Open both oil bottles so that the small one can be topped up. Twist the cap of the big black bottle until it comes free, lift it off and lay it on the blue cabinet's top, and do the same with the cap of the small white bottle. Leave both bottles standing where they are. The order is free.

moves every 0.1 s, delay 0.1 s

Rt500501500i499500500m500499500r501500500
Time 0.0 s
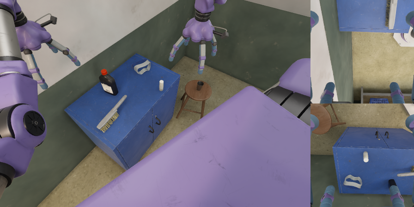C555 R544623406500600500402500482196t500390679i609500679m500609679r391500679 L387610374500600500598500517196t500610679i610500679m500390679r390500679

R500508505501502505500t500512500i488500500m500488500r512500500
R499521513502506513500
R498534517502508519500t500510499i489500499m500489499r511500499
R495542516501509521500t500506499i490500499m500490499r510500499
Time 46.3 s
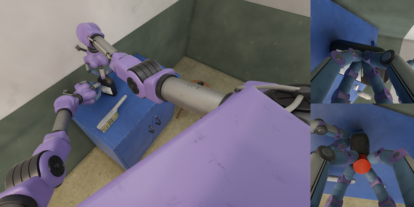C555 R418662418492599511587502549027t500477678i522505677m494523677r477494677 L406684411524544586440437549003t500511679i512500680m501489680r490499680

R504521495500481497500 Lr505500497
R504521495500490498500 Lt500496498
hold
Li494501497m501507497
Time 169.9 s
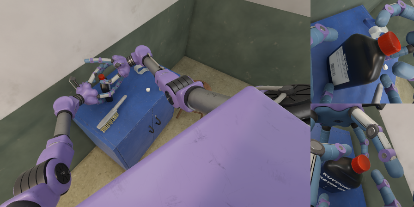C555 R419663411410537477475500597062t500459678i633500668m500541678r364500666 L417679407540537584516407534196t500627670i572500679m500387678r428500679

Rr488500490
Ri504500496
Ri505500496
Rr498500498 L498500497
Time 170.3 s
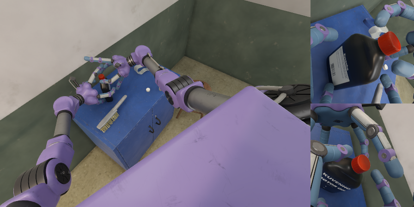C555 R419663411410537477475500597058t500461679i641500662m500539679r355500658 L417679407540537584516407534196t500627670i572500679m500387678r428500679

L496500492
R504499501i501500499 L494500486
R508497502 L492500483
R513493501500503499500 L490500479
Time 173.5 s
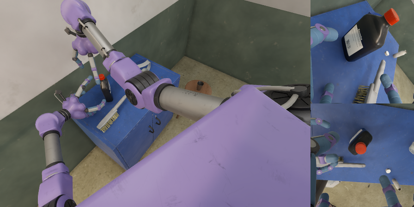C555 R418637410492599512596505528163t500409684i620500675m500591684r380500675 L406679385540538584516407534196t500627670i572500679m500387678r428500679

Rt500482495m500519495
Rt500492498
Rt500497499
hold
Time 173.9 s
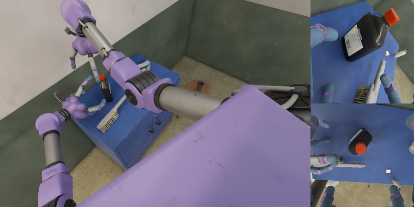C555 R418637410492599512596505528196t500390679i610500678m500609679r390500678 L406679385540538584516407534196t500627670i572500679m500387678r428500679

Rt500509500i492500500m500493500r508500500 Lt500479508i495500500m500508501r505500500
Rt500513500i487500500m500488500r513500500 Lt500473509
Rt500511500i488500500m500489500r512500500 Lt500477507i495500500m500507501r505500500
R500501500t500508500i488500500m500489500r512500500 Lt500486502i495500500m500506500r505500500
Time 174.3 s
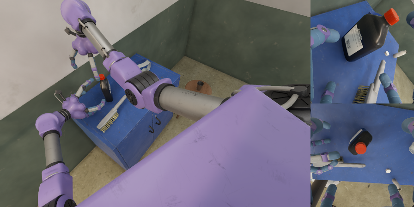C555 R418637410492599512596505528177t500402679i598500679m500598679r402500679 L406679385540538584516407534188t500603679i568500679m500395679r432500679

Rt500505500i488500500m500489500r512500500 Lt500491500i495500500m500505500r505500500
Rt500505500i488500500m500489500r512500500 Lt500491500i495500500m500505500r505500500
Rt500506500i488500500m500489500r512499500 Lt500490500i495500500m500505500r505500500
Rt500507500i488500500m500489500r512499500 Lt500489500i495500500m500505500r505500500
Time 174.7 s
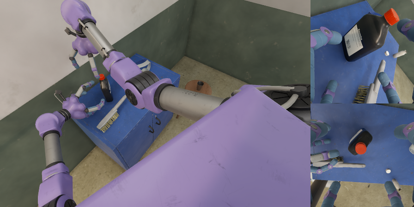C555 R418637410492599512596505528160t500408679i586500679m500587679r414500679 L406679385540538584516407534172t500592679i563500679m500401679r437500679

R500501500t500508500i488500500m500489500r512500500 Lt500490500i495500500m500505500r505500500
R500501500499501500500t500509500i488500500m500489500r512500500 Lt500491500i495500500m500505500r505500500
R500502500t500509500i488500500m500489500r512500500 Lt500493500i495500500m500505500r506500500
R500502500t500509500i488500500m500488500r512500500 Lt500494500i495500500m500505500r506500500
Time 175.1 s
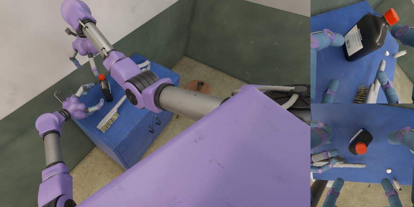C555 R418637410492599511596505527136t500418679i572500679m500574679r428500679 L406679385540538584516407534153t500579679i557500679m500407679r443500679

R500504500500501500500t500509500i488500500m500488500r512500500 Lt500495500i495500500m500505500r506500500
R500504500t500509500i488500500m500488500r512500500 Lt500495500i495500500m500505500r506500500
R500504500500501500500t500511500i488500500m500488500r512500500 Lt500495500i495500500m500505500r506500500
R500505500500502500500t500512500i488500500m500487500r512500500 Lt500495500i495500500m500505500r506500500
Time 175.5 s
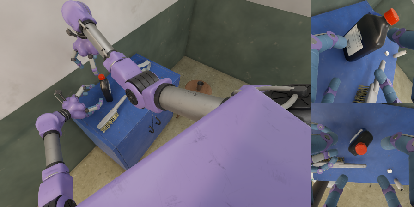C555 R418639409492599511596505526111t500430679i558500679m500560679r443500679 L406679385540538584516407534140t500573679i552500679m500413679r450500679

R500505501t500512500i488500500m500487500r512500500 Lt500495500i495500500m500505500r506500500
R500506501499502500500t500513500i488500500m500487500r512500500 Lt500495500i495500500m500505500r506500500
R500506501499502500500t500513500i489500500m500487500r511500500 Lt500495500i495500500m500505500r506500500
R500508500500502500500t500513500i495500500m500494500r505500500 Lt500495500i495500500m500505500r506500500
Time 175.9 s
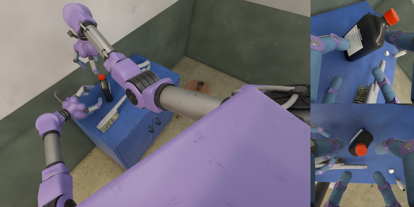C555 R418641410493599510597505523076t500448679i542500679m500543679r458500679 L406679385540538584516407534127t500566679i545500679m500420679r458500679

R500508500500502500500t500513500i496500500m500495500r504500500 Lt500495500i495500500m500505500r506500500
R500509500499503500500t500502499i497500499m500496499r503500499 Lt500495500i495500500m500505500r506500500
R500509501499503500500t500504498i491500497m500490497r509500497 Lt500495500i495500500m500505500r506500500
R500510500500503500500t500503499i497500499m500497499r503500499 Lt500495500i495500500m500505500r506500500
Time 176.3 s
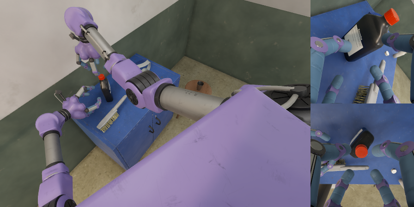C555 R418645410493599510598505519060t500457678i536500678m500536678r464500678 L406679385540538584516407534115t500560679i539500679m500425679r465500679

R499510500500503500500t500508499i494500498m500493498r506500498 Lt500495500i495500500m500505500r506500500
R499510500499503500500t500510497i491500496m500491496r509500496 Lt500495500i494500500m500505500r506500500
R500510501499503500500t500501501i504500502m500504501r496500502 Lt500495500i494500500m500505500r506500499
R500511501499503500500t500498502r493500503 Lt500495500i494500500m500505500r506500499
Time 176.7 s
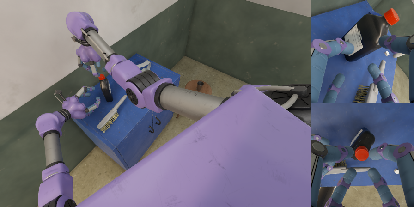C555 R418649410494599509599505514043t500466677i529500675m500529676r471500675 L406679385540538584516407534103t500554679i533500679m500431679r472500679

R500511500499504500500 Lt500495500i494500500m500505500r506500500
R500511501500504500500 Lt500495500i494500500m500505500r505500500
R500511500500503500500i501500500 Lt500495500i494500500m500505500r505500500
R500511500499503500500 Lt500495500i494500500m500505500r506500500
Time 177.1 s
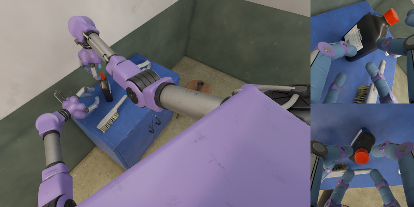C555 R418654410494599509599505509055t500462679i537500679m500537678r463500679 L406679385540538584516407534091t500547679i526500679m500437679r478500679

R500510501499503500500 Lt500495500i494500499m500505500r505500500
R500509501500503500500 Lt500495500i494500499m500505500r506500500
R500508500500503500500 Lt500495500i494500500m500505500r506500500
R499508500 Lt500495500i495500500m500505500r506500500
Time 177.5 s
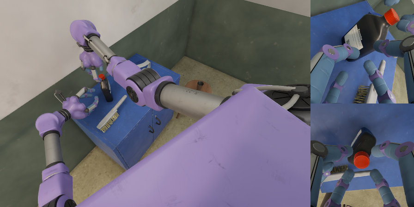C555 R418658410495600508600505505055t500462679i537500679m500537678r463500679 L406679385540538584516407534079t500541679i519500679m500442679r484500679

R499507501499502500500 Lt500495500i495500500m500505500r506500499
R500505501 Lt500495500i494500500m500505500r506500499
R500504500500502500500 Lt500495500i495500500m500505500r506500500
R500504500 Lt500495500i494500500m500505500r505500500
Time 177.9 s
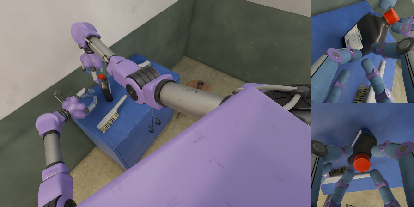C555 R418661411495600507600505502055t500462679i537500679m500537678r463500679 L406679385540538584516407534067t500535679i513500679m500448679r491500679

Lt500495500i494500500m500505500
Lt500494500i494500499m500505500
Lt500494500i495500499m500505500
Lt500494500m500505500
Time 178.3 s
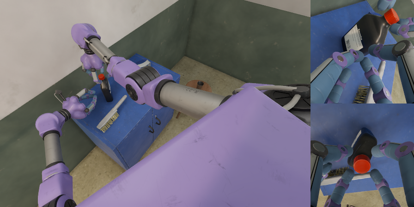C555 R418661411495600507600504501055t500462679i537500679m500537678r463500679 L406679385540538584516407534054t500528679i509500680m500454679r492500680

Lt500494500m500505500
Lt500494500m500505500
Lt500494500m500505500
Lt500494500m500505500
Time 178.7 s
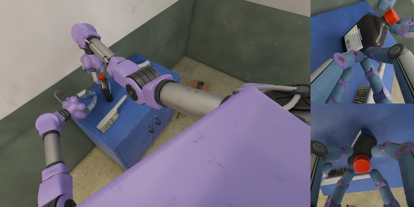C555 R418661411495600507600505501055t500462679i537500679m500537678r463500679 L406679385540538584516407534041t500520679i509500680m500460679r492500680

Lt500494500m500505500
Lt500494500m500505500
Lt500494500m500505500
Rt500506500i495500500m500496501r505500500 Lt500493499m500505500
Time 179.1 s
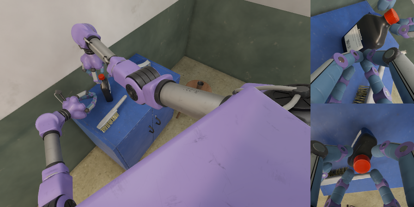C555 R418661411495600507600505501055t500462679i537500679m500537678r463500679 L406679385540538584516407534030t500515680i509499680m500465679r492499680

Lt500493499m500505500
Rt500506500i495500500m500495500r505500500 Lt500492499m500505500
Rt500506500i495500500m500494500r505500500 Lt500493498m500505500
Rt500506500i495500500m500494500r505500500 Lm500505500
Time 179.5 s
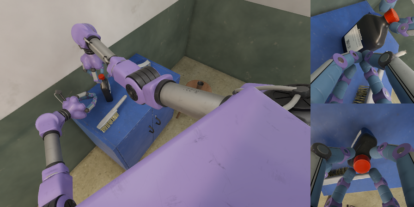C555 R418661411495600507600505501043t500470679i532500679m500532679r468500679 L406679385540538584516407534020t500511681i509497681m500471679r492497680

Rt500506500i495500500m500494500r505500500 Lm500505500
Rt500506500i495500500m500494500r506500500 Lm500505500
Rt500506500i495500500m500494500r506500500 Lm500505500
Rt500506499i495500499m500499499r501500499 Lm500506500
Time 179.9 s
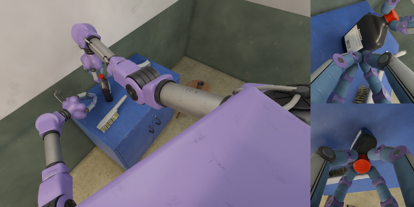C555 R418661411495600507600505501031t500476680i526500679m500527680r473500680 L406679385540538584516407534014t500510681i509497681m500477679r492497680

Rt500501499i494500500 Lm500506500
Ri498500500 Lm500506500
Rt500506497i495500497m500490496r509500497 Lm500506500
Rt500510496i491500495m500485495r514500495 Lt500496498m500507499
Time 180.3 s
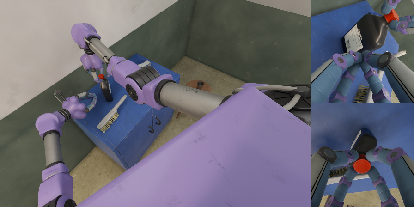C555 R418661411495600507600505501031t500477679i523500679m500527679r472500679 L406679385540538584516407534009t500510681i509497681m500482680r491497680

Rt500510496i491500495m500485495r514500495 Lm500508499
Ri491500495 Li497502498m500509498r502502498
R501498500500499500500 Lm500510498
R501496500500497500500 Lt500495497i496502498m500507497r504502498
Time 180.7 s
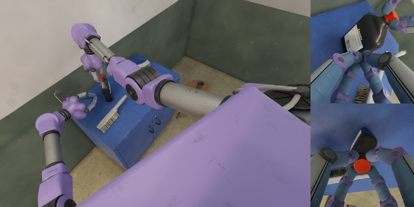C555 R418661411495600507600504502029t500477680i523500679m501526680r474500679 L406679385540538584516407534007t500511681i509498680m500484682r491498680

R501495501500494500500 Lt500492496i492502496m500510494r508502496
R500494502501491500500t500511495i489500494m499485492r514500493 Li492501496
R500494504501487499500t500512494i487501493m499483491r515499492
R501495505501483499500i486501493m499482491r517499492 Lt500493496r507501496
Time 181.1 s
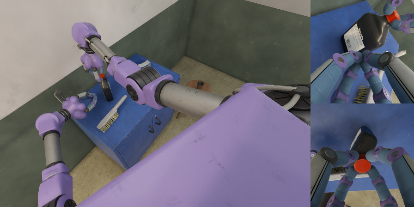C555 R418660411495600507599504512029t500478680i523500678m501526680r474500680 L406679385540538584516407534006t500511681i509498680m500485681r491498680

R501496507501480499500t500512494m499482491
R501497507501479499500 Li493501496
R501494507501479499500 Lm500509495
R502495506502480499500
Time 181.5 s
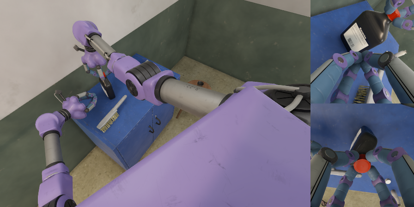C555 R419660414495600507591502540029t500478680i523500678m500526680r474500680 L406679385540538584516407534007t500511681i509498680m500485681r491498680

R501497505502482499500 Lr506501496
R500499504501484499500 Lt500494496
R500500503501488499500 Li494501496
R500502502501492499500
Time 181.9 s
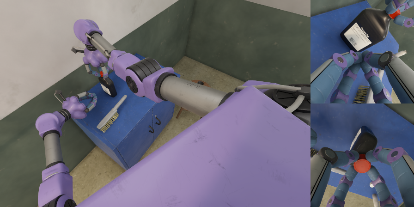C555 R419660416495600507577499564029t500478679i523500678m500526680r474500680 L406679385540538584516407534007t500511680i509498680m500484681r491497679

R500504500500496500500
R500503500 Lt500494497
Lm500508496r506501497
R500502500
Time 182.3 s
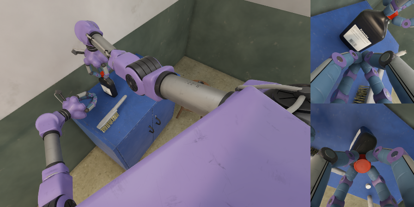C555 R419661416495600507575499566029t500478679i523500678m500526680r474500680 L406679385540538584516407534007t500511680i509498680m500485681r491498679

hold
hold
R501503500500498500500i488501493m498483491r515499492
R501504500500494499500t500510495i489501494m498485492r514499493 Lt500495497i494501497r505501497
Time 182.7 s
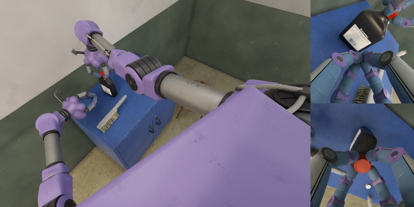C555 R419661416495600507575499567029t500478679i523500678m501526680r474500679 L406679385540538584516407534007t500511680i509498680m500485681r491498679

R500505500501483498500t500509496i490501495m498486493r512499494 Lm501508496
R500504500502471498500t500508496i491500496m498487494r511499495
R500503499502465498500t500507497i492499496m499487494r511499495 Lm501507496
R501503499502467497500r510499495 Li495501497r505501497
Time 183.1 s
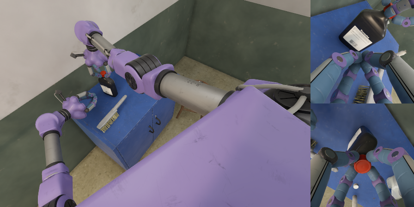C555 R419661416495600507546496589029t500478679i523501678m500527680r474500679 L406679385540537584516407534007t500511680i509498680m500485681r491498679

R501503500501479498500
Rt500506497i493499497m500487494r510500496 Li495502497m500507496
R501503500500498500500
Rm500488494
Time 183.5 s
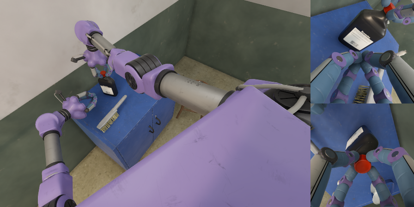C555 R419661417495600507529495596029t500478679i523501678m500527680r474500679 L406679385540538584516407534007t500511680i509498679m500485680r491498679

Rt500506498r509499496 Lt500495497
hold
Rm499488495 Li495501497
hold
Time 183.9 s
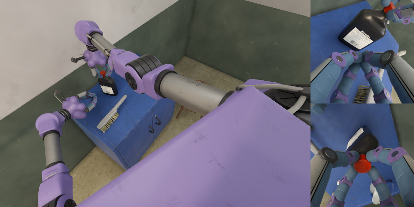C555 R419661417495600507528495596029t500478679i523501678m501527680r474501679 L406679385540538584516407534007t500511680i509498679m500485680r491498679

hold
Lt500495497
Lr504501497
hold
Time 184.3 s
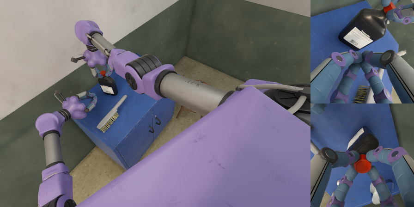C555 R419661417495600507528495596029t500478679i523500678m501527680r474501679 L406679385540538584516407534007t500511680i509498679m500485680r491498679

L500500504499499499500
Rt500505498i494500498r508499497 L498502514497495497500m501506496
Rm498489495 L497504524496492496500i496501497
L497506529495491495500t500496497
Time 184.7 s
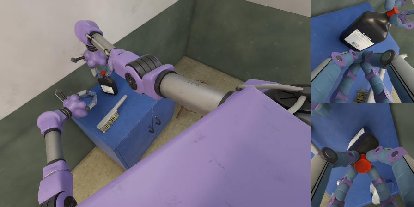C555 R419661417495600507528494596029t500478680i524500679m501527680r474501679 L406680390536539585511408538007t500511679i509498679m500484680r491498678

L497506529494490495500m500506497
L497505529494490494500
L498505527495491495500r504500498
Ri494501497 L500503522497494498500t500499500i501500501m500503500r499500501
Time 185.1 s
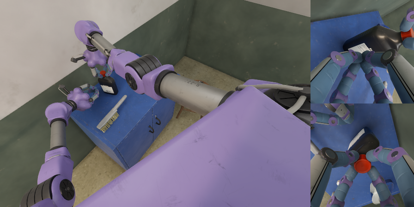C555 R419661417495600507528494596029t500478680i523500679m500527680r474500679 L404682401530542586499410544008t500512679i509498678m500484680r491498678

L503501516
Rr507499497 L502500511m500504499
L501500508499500500500i499500500m500506498
L502500506t500497499
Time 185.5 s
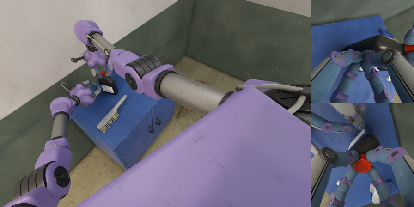C555 R419661417495600508528494596029t500478680i523500679m500527680r474500679 L405682407527543586497411546009t500513680i511498680m500484681r490498679

L502500506r501500500
L501501505t500500498i499500498m500504497r500500498
L500500504t500498497i496500497m500506496r503499497
L501500503m501506496
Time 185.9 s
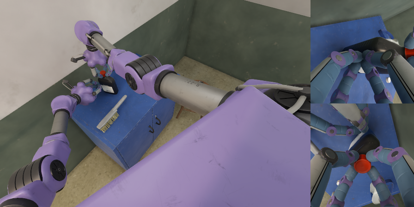C555 R419661417495600508528494596029t500478680i523500679m500526680r474500679 L406682410527544586496412546008t500513679i510499679m500485680r490498678

Li497499498
hold
Lm500506497
hold
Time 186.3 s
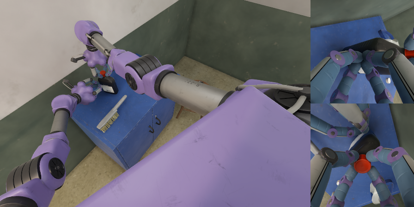C555 R419661417495600508528494596029t500478680i523500679m500526680r474500679 L406682410527544586496412546008t500513678i510499678m501486680r490498678

hold
hold
R501501500
R501498502
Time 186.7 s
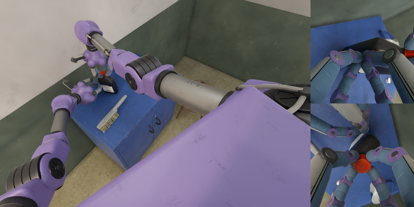C555 R419661417495600507528494596029t500478680i523500679m500526680r474500680 L406682410527544586496412547008t500513678i510499678m500486680r490498678

R501497503
R501496503 Lt500497499m500505497
R500497502 L500500500
R499498501
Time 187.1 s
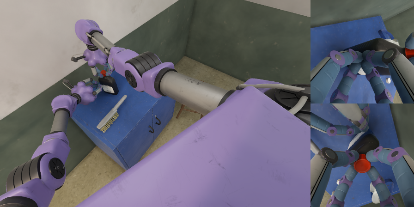C555 R419661417495600507528495596030t500478680i523501679m500527680r473500680 L406682410527544586496412547008t500512679i510499678m500485680r490498678

hold
hold
R500496501500501500500t500509495i491500495m500486493r512500494 L501500495502501500500
R500495500500502500500t500510495i489500495m500484493r514500494 L501501490504501499500i498500498
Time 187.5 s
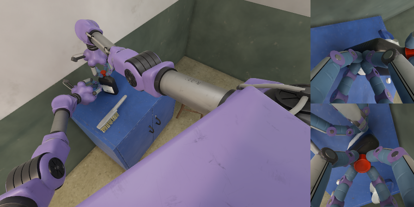C555 R419661417495600507529495596029t500478680i523501679m500527680r473500680 L406682410527543586497411546008t500512679i510498678m500485680r490498678

R500494499500504500500i489500494m500483492r514500493 L502502487505501498500
R501495497500507501500 L502501487505502498500
R502496494500510501500m500484492 L502501487505502498500
R502498492500512501500 L501500488504501499500
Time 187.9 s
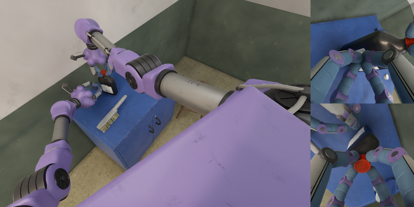C555 R420659417495600507536495593029t500478679i523501678m500526680r474500680 L407683405530538588495409541007t500512679i510499678m500485680r490498678

R502498491500514501500 L501500493503501499500
R502498491500514501500 Lr502500499
R502498491499512500500
R502499492499510500500
